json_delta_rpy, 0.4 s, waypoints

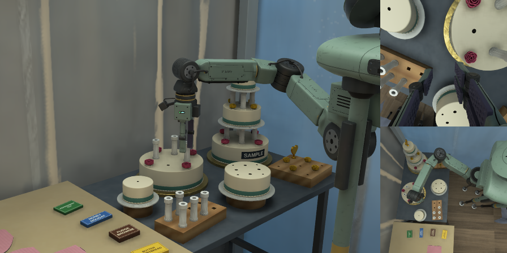R 639 287 197, 0 -1 -100, 71 -71 1, 38. Base. Camera -648 1083 727, 81 -51 -30, -53 -85 2

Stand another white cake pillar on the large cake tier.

{"arm": {"position": {"x": -125.8, "y": 89.3, "z": -49.2}, "rotation": {"roll": 0.1, "pitch": 0.3, "yaw": 0.0}}}
